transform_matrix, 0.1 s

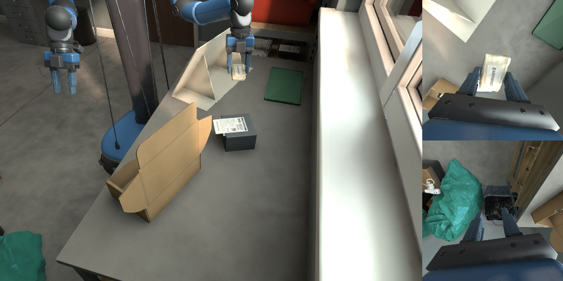R 531 -116 194, 41 -11 -90, 12 99 -7, 40. L 445 486 201, 14 0 -99, 7 100 1, 54. Base. Camera 1347 328 738, -71 5 -71, 6 100 0
right matrix: -0.903 0.118 0.414 0.531 0.078 0.991 -0.111 -0.116 -0.423 -0.068 -0.903 0.194; gripper: 0.040
left matrix: -0.988 0.073 0.137 0.445 0.073 0.997 0.001 0.486 -0.137 0.011 -0.991 0.201; gripper: 0.054
base: 0.000 0.000 0.000

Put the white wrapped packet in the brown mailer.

right matrix: -0.902 0.118 0.414 0.531 0.078 0.991 -0.110 -0.116 -0.424 -0.067 -0.903 0.194
left matrix: -0.967 0.211 0.143 0.470 0.209 0.978 -0.028 0.443 -0.146 0.003 -0.989 0.208; gripper: 0.051
